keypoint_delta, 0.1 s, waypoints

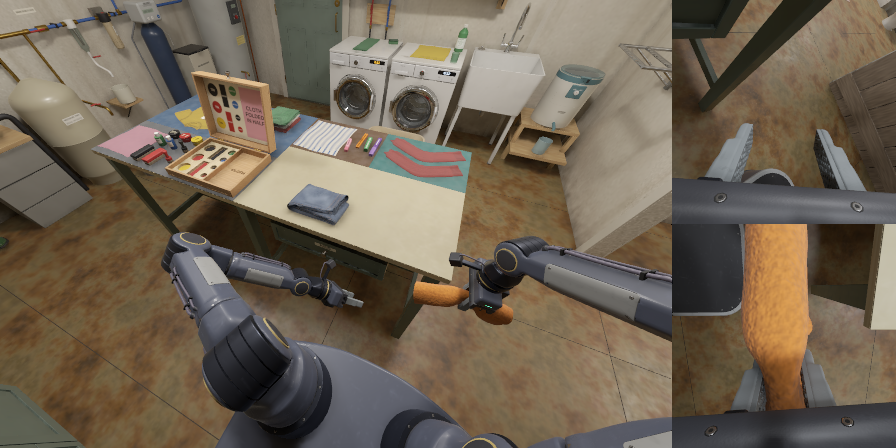R 330 605 250, -8 100 3, 33 0 94, 26. L 65 819 341, 80 60 0, 42 -57 -71, 55. Base. Head 24 50. Camera 1562, 0 77 64, 100 0 0

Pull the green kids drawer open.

R501500500501500504497499496 L500501509507493521500494515 B500500500 E499500
